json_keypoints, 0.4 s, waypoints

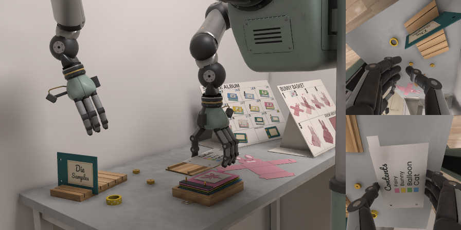R 312 -47 101, 4 -2 -100, -100 -2 -4, 97, tips 0 -62 145, 23 53 147, 0 53 146, -23 53 146. L 557 168 205, -23 -20 -95, 86 -50 -10, 9, tips 0 14 145, 23 -13 146, 0 -13 147, -23 -13 147. Base. Camera -289 830 376, 64 -76 -14, -77 -64 -4
{"right": {"points": [308.1, -44.9, 220.7, 370.8, -45.5, 102.9, 254.1, -48.3, 98.7], "thumb": [0.0, -61.6, 145.4], "index": [23.0, 52.8, 146.7], "middle": [0.0, 52.9, 146.4], "ring": [-23.0, 52.7, 146.3]}, "left": {"points": [584.8, 191.4, 319.2, 569.9, 160.4, 203.3, 544.8, 175.0, 206.3], "thumb": [0.0, 14.1, 144.9], "index": [23.0, -12.8, 146.3], "middle": [0.0, -12.8, 146.7], "ring": [-23.0, -12.8, 146.6]}, "base": [0.0, 0.0, 0.000]}

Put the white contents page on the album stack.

{"right": {"points": [304.6, -49.6, 196.7, 356.2, -58.1, 77.2, 254.2, -54.8, 76.5], "thumb": [0.0, -50.9, 146.8], "index": [23.0, 47.9, 147.3], "middle": [0.0, 47.8, 146.8], "ring": [-23.0, 47.4, 146.8]}, "left": {"points": [586.9, 173.4, 305.8, 581.5, 162.1, 185.6, 568.8, 187.7, 187.2], "thumb": [0.0, 13.6, 144.8], "index": [23.0, -11.7, 146.2], "middle": [0.0, -11.7, 146.6], "ring": [-23.0, -11.7, 146.5]}, "base": [-0.4, -0.1, 0.000]}
